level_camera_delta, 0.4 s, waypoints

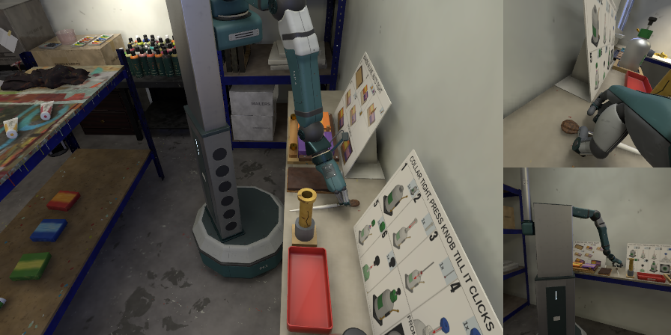R 252 700 676, 46 89 0, -4 2 -100, 15, tips 17 26 106, 17 69 107, 6 43 76. Base. Camera 735, -4 64 77, 100 6 0

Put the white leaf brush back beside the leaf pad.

R458425525496496507552t498464517i498537516m500500498 B500500500
